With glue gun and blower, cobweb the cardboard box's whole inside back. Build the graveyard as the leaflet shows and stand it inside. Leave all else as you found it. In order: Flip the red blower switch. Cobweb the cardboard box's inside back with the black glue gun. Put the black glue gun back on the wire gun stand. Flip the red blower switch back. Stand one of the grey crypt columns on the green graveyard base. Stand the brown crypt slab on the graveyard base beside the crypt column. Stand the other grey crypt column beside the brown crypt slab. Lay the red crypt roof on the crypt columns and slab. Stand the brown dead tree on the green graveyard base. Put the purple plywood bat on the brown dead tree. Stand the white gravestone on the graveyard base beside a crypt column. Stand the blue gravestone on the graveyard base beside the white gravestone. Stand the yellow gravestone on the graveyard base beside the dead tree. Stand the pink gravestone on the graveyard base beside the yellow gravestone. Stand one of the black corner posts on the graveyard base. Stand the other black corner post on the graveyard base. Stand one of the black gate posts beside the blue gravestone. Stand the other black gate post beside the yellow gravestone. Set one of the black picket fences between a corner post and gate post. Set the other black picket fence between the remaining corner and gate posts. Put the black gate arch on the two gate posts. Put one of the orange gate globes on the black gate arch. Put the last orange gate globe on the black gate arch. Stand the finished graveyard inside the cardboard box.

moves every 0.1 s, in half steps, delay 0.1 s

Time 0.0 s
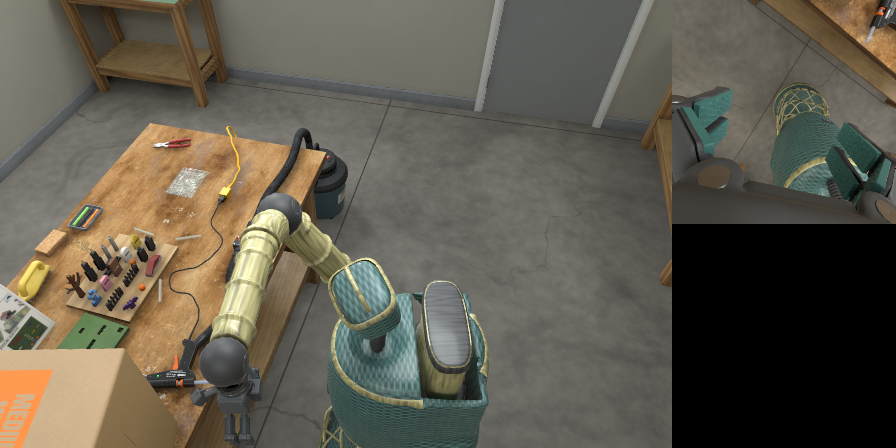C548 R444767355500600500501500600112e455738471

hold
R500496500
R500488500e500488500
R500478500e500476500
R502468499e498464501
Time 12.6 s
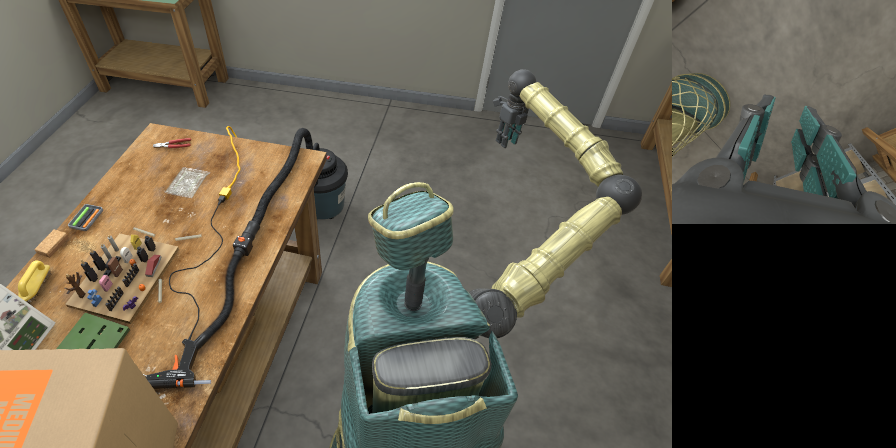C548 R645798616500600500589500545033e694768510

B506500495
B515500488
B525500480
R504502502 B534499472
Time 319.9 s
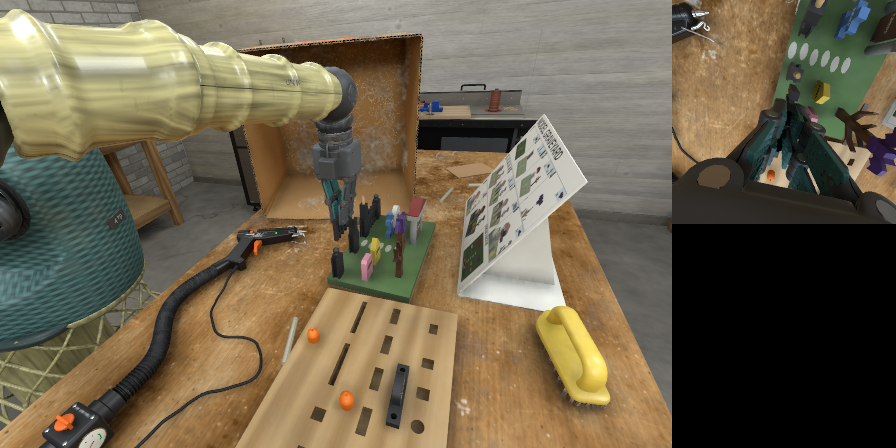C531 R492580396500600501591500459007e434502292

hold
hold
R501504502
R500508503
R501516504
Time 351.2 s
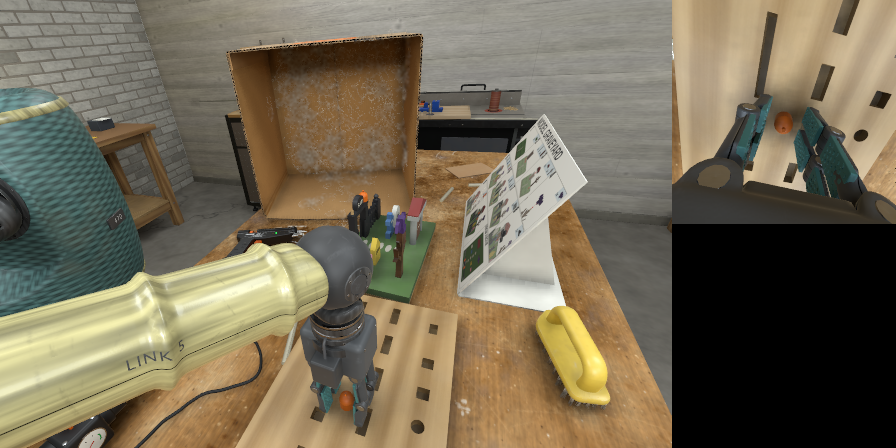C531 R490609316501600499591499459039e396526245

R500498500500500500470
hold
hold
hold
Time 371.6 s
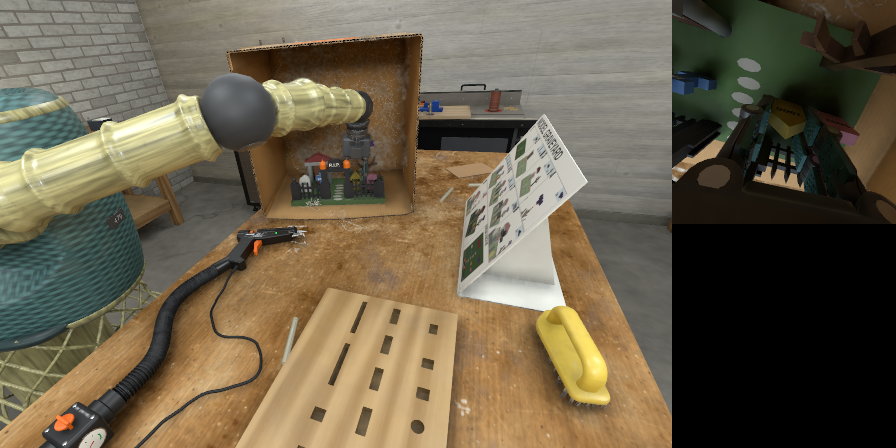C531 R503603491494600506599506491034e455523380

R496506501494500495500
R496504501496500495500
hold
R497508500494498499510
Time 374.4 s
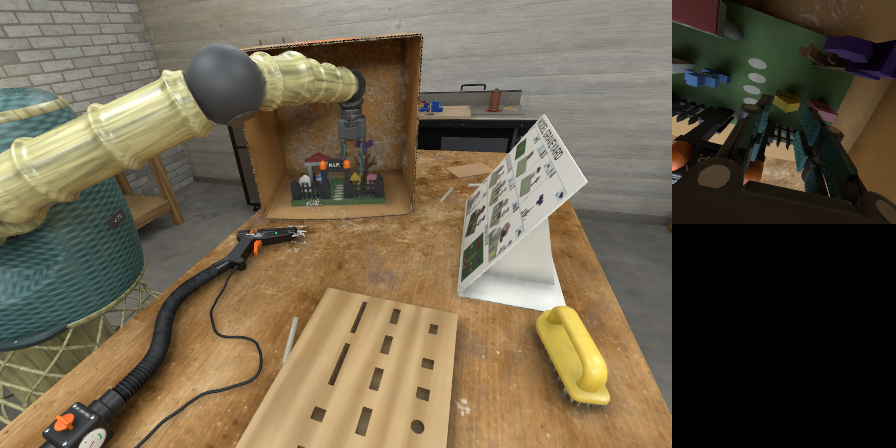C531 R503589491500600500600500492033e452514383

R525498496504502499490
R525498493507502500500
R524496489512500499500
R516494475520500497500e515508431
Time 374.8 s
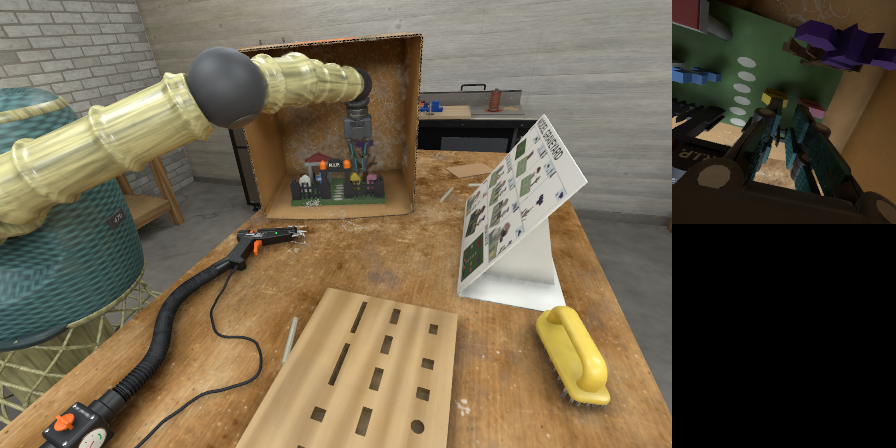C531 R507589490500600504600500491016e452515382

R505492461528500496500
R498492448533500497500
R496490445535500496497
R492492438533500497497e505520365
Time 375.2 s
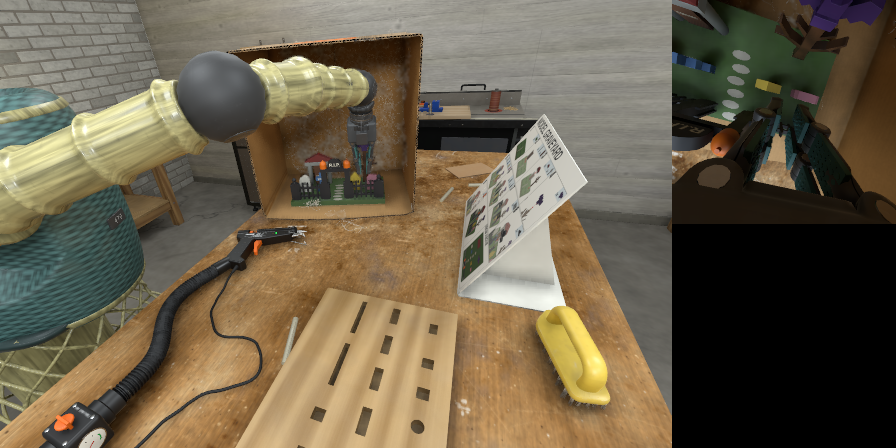C531 R509587481503597525600500491016e456516356

R491494426527500499500e499526367
R493496415523500500500e491524370
R491494409520500500517e485520375
R488494406514500499500e478516383
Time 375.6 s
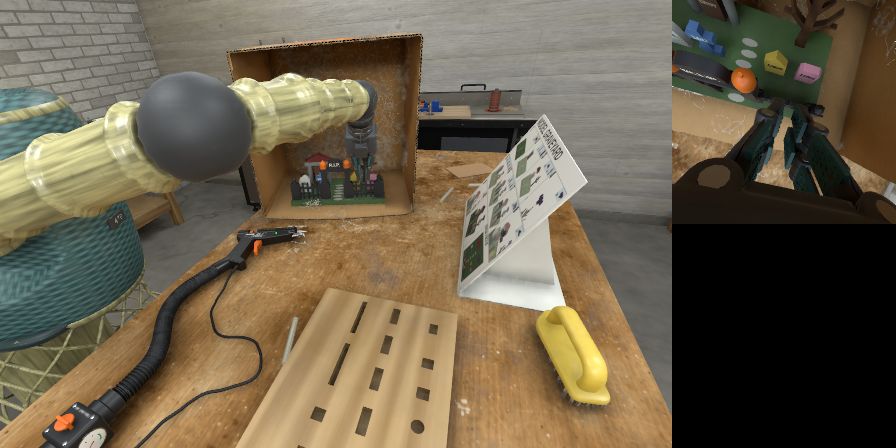C531 R508586465504590544600500491013e454520328

R490488405510500500540e473510392
R491482406506498501534e470504405
R492476408503498500540e469502413
R492474410500500500533e466500420
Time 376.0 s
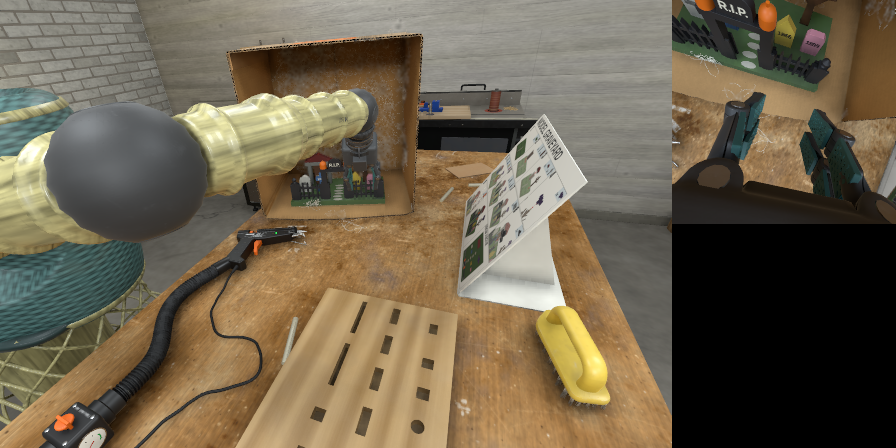C531 R506584447505587549600500491065e450521311

R493476415498500501533
R494484434
R497488460
R497494482
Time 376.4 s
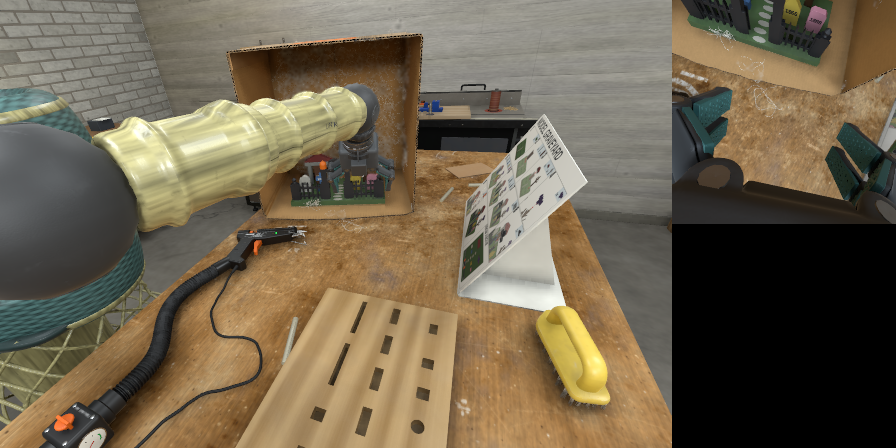C531 R504579428505587550600500491112e442521294

hold
hold
hold
hold
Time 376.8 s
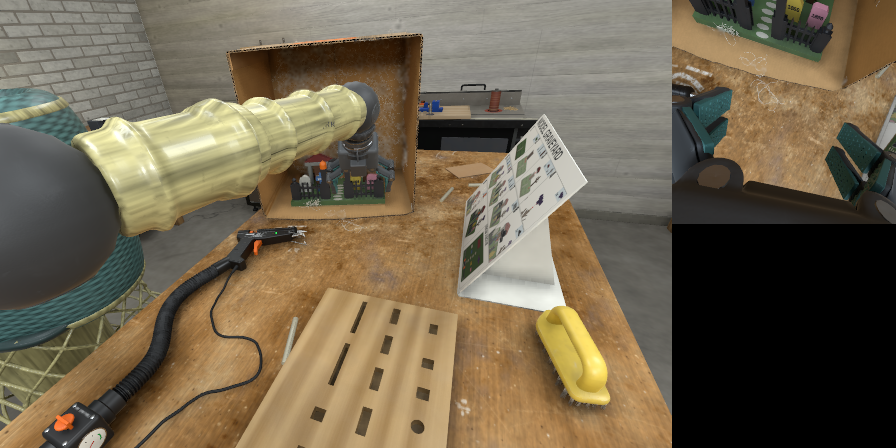C531 R504578427504587549600500491112e442520294

hold
hold
hold
hold
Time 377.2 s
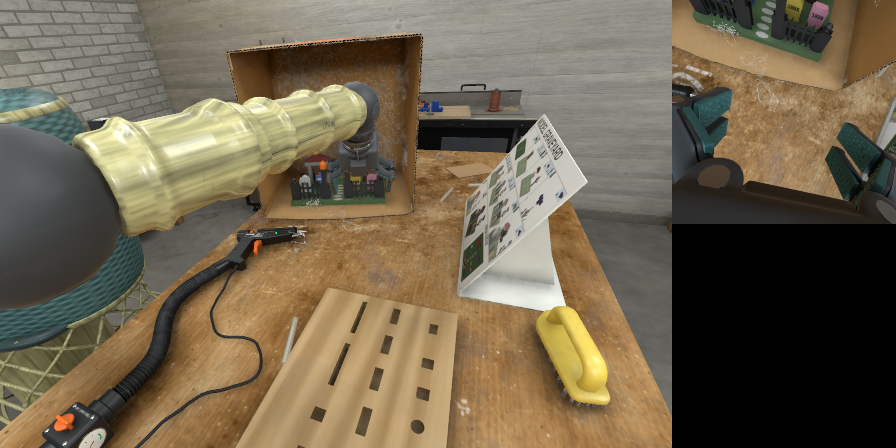C531 R504578427504587549600500491112e442520294

hold
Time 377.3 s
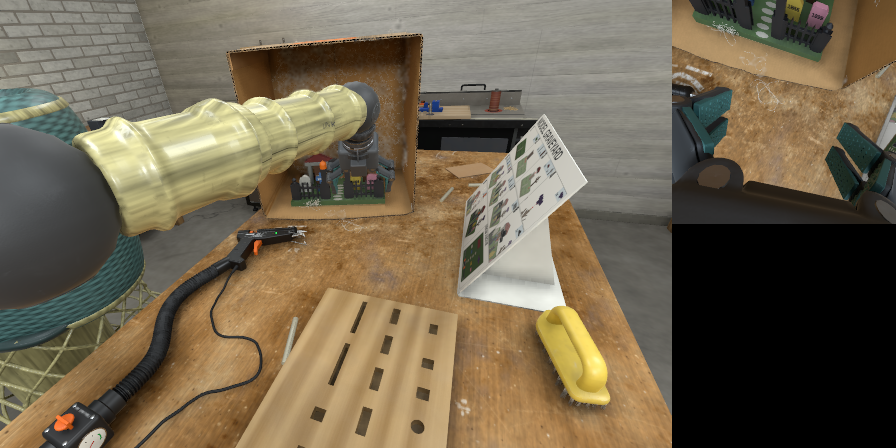C531 R504578427504587549600500491112e442520294

hold
R500500500
done
